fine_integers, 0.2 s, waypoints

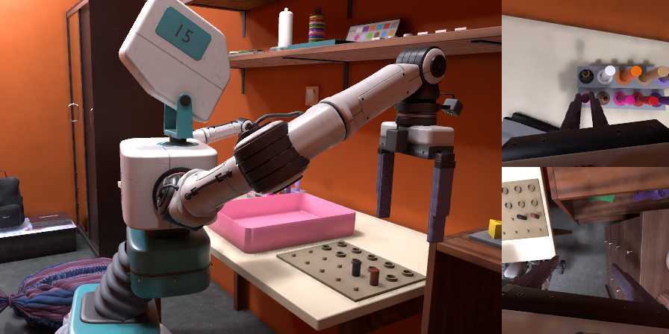R 390 -470 246, 0 0 -100, 0 -100 0, 128. L 506 701 74, 28 20 -94, 57 -82 -1, 20. Base. Camera -87 -1075 463, 30 94 -17, 95 -30 2
38956,-46997,24617,-31410,18,8,12800,50643,70112,7436,-28544,-8899,-5048,1957,0,0,0

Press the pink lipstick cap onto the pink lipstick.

38948,-47002,24618,-31411,26,11,12800,50686,70117,6629,-28559,-8901,-5064,48,16,1,-4
